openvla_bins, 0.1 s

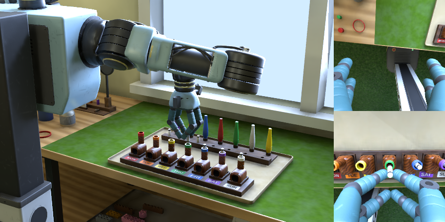R 52 65 1406, 1 95 32, 84 17 -52, 5, tips 19 -9 131, 19 12 131, -19 9 129, -19 -5 129. L -358 -154 1514, 0 94 33, 89 15 -43, 112, tips 19 66 131, 19 -66 131, -19 -66 131, -19 66 131. Base. Camera 1439, -1 -94 -33

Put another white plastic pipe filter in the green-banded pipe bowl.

129 132 129 128 128 128 0 128 128 128 128 128 128 128 128 128 128 128 128 128 128 128 128 128 128 255 128 128 128 128 128 128 128 128 128 128 128 128 128 128 128
